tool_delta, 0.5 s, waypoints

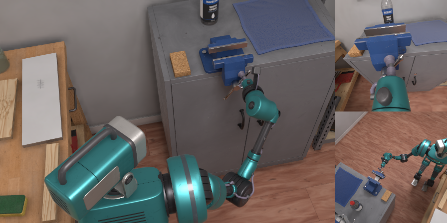R 193 1071 945, -18 17 97, 97 -12 20, 40. Camera 2069, -5 80 59, 100 6 0

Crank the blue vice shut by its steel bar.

R403496519500500500500
